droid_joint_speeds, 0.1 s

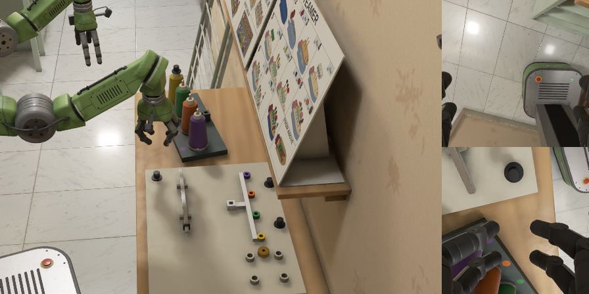R joints 8 -19 83 52 71 -146 -96, 501 -210 114, 9 19 -98, -88 47 1, 31, tips 18 -24 147, 18 23 146, -18 23 146, -18 -23 146. L joints 18 -33 96 54 70 -159 142, 426 309 127, 0 0 -100, 0 -100 0, 126, tips 18 74 147, 18 -74 147, -18 -74 147, -18 74 147. Torso joints 733. Base. Camera 123 -1537 1144, 31 73 -61, 92 -38 1

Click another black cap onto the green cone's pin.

[0.17, -0.09, -0.23, 0.21, -0.11, 0.02, -0.40, 0.76, 0.000, 0.000, 0.000, 0.000, 0.000, 0.000, 0.000, 0.000, 0.000, 0.000, 0.000, 0.000, 0.00, 0.00, 0.00, 0.00, 0.00, 0.00, 0.00, 0.00, 0.000, 0.000, 0.000, 0.000, 0.000, 0.000, 0.000, 0.000, 0.000, 0.000, 0.000, 0.000, 0.000, 0.000, 0.000, 0.00]
